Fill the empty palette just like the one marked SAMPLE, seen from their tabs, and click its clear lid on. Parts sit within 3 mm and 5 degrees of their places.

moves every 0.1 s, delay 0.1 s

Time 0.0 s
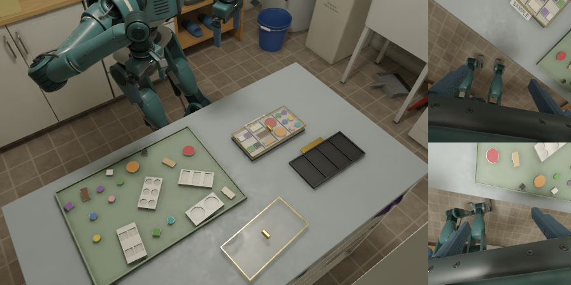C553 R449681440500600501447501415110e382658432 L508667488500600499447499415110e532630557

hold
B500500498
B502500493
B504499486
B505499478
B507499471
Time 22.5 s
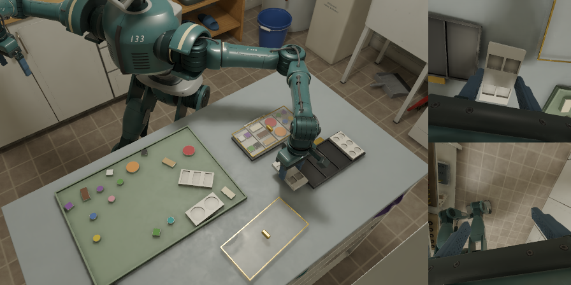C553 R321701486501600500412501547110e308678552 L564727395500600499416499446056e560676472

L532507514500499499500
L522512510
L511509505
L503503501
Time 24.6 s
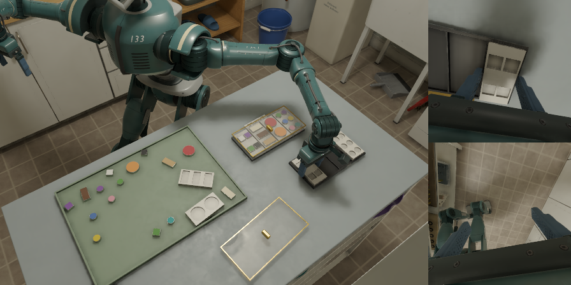C553 R321701486501600500412501547110e308678552 L577735401501600499416500445062e560677475

L499486500e500501501
L493482498e500499500
L485482494500499500466
L473489488
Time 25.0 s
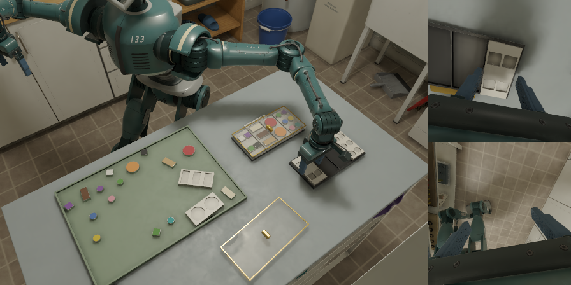C553 R321701486501600500412501547110e308678552 L576731400501600499417500445062e560677475

L462497484500499500500
L452500480500498500500
L446500477
L443500476501498500500e497501470
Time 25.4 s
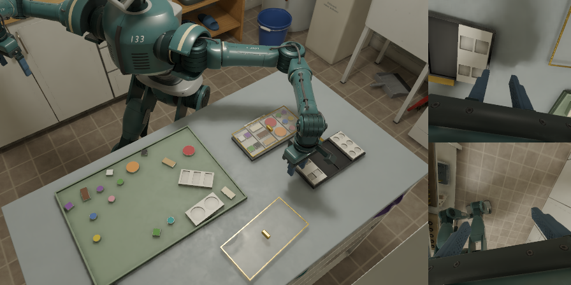C553 R321701486501600500412501547110e308678552 L561728394501600499418500443032e560676470

L443500476501498501500
L443499476500498501500
L443500477500498500500
L442500476499498500500
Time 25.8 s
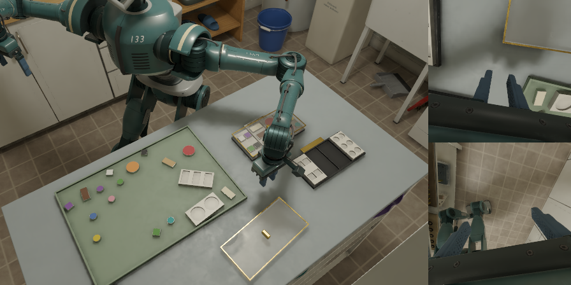C553 R321701486501600500412501547110e308678552 L533728383501600499420500441028e557675452

L443500475499498501500
L443500476500498501500
L444500477500498500500
L449500479500498500500
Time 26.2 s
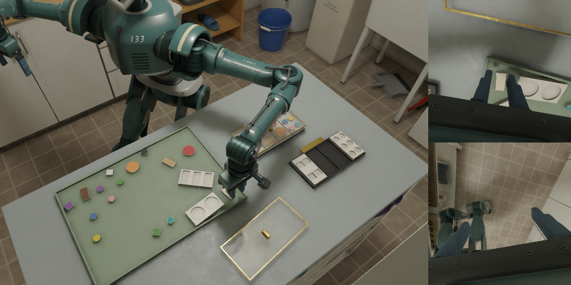C553 R321701486501600500412501547110e308678552 L508728372500600499421500438028e549674433

L458500482
L469502487500499501500
L479504491
L490503495
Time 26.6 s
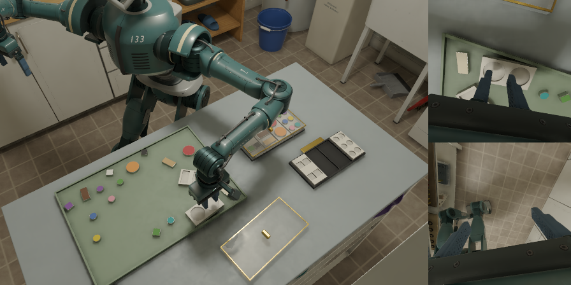C553 R321701486501600500412501547110e308678552 L492728366500600500423500436028e541674423

L497501498499500500500
L500500500
hold
hold
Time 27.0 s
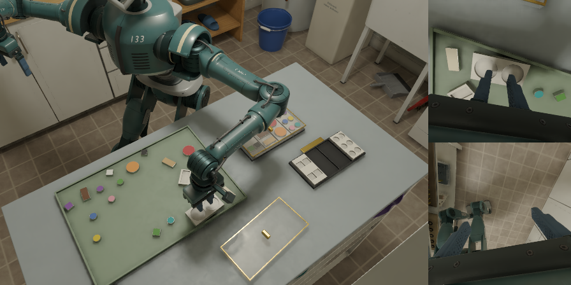C553 R321701486501600500412501547110e308678552 L490729365500600499423499436028e540674422

L500508500
L500515500
L500516500
L500511500
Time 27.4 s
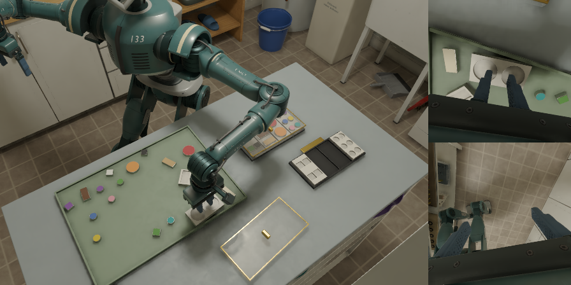C553 R321701486501600500412501547110e308678552 L490733365500600499423499436028e540675422

hold
L500502500
hold
L500500500500500500472
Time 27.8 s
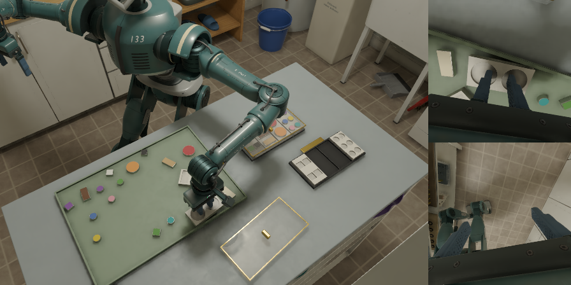C553 R321701486501600500412501547110e308678552 L490735365500600499423499436028e540675422

hold
hold
hold
hold
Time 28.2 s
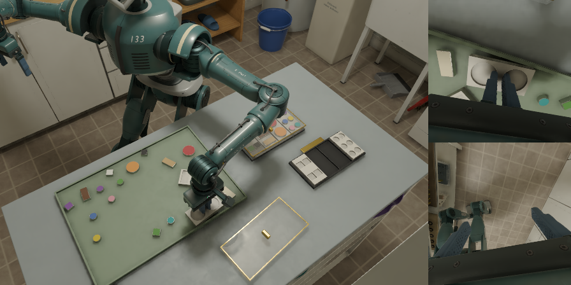C553 R321701486501600500412501547110e308678552 L490735365500600499423499437009e540675422

hold
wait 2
L500491500
L502483501
L507479504500503500500
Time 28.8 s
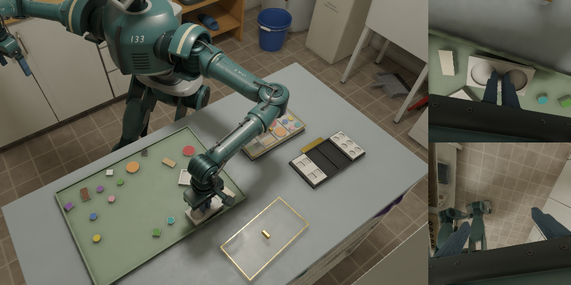C553 R321701486501600500412501547110e308678552 L490733365500600499423499436009e540675422

L515482507500507500500
L527489513500511500500
L538496518501516500500
L548499523501521500500
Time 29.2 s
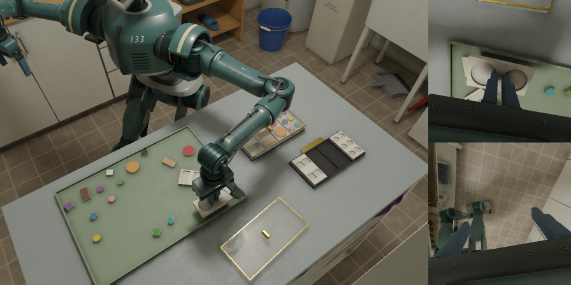C553 R321701486501600500412501547110e308678552 L501727370500600499414499450009e547674431

Re501500500 L554500526501523500500e524503544
L557501528501524500500e521504547
L557500528501525500500e517505546
L557500528500526500500e514504546
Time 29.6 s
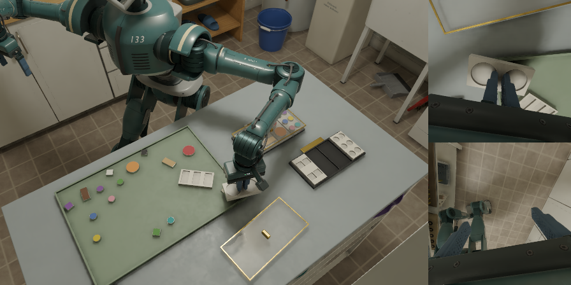C553 R321701486501600500412501547110e308678552 L525727381500600500402500482009e556675450

L557500527500526500500e510505543
L558500527500525500500
L558500527500525499500
L557500527500525499500
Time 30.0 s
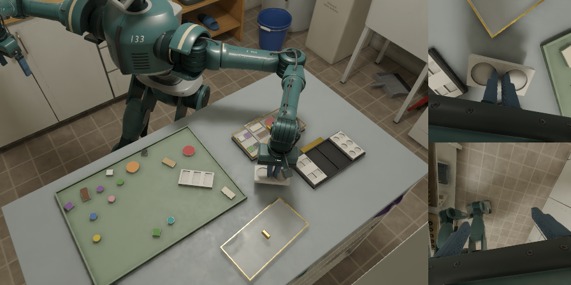C553 R321701486501600500412501547110e308677552 L550727393500600499402500519009e560676468

L557500527500526499500
L558500527500526500500e500501523
L558500527500525500500e499503519
L557500527500525499500
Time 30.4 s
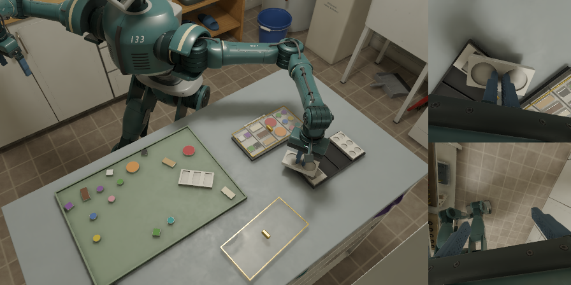C553 R321701486501600500412501547110e308678552 L575727405500600500416500554009e560677479

L556500527500525499500
L551500524500523499500
L544501520499519499500
L532506514499514499500
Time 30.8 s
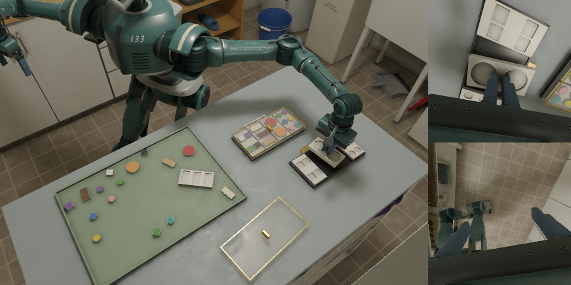C553 R321701486501600500412501547110e308677553 L594727414500600500435501576009e560676482

L521511509500510499500
L510509503
L503504501
hold
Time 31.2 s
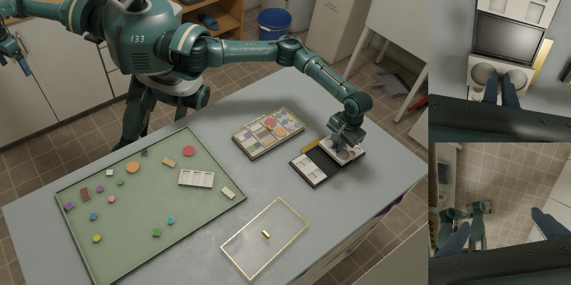C553 R321701486501600500412501547110e308677553 L602730418501600499444501583009e560676481

hold
hold
L500504499
L500509500500501501500
L500509500
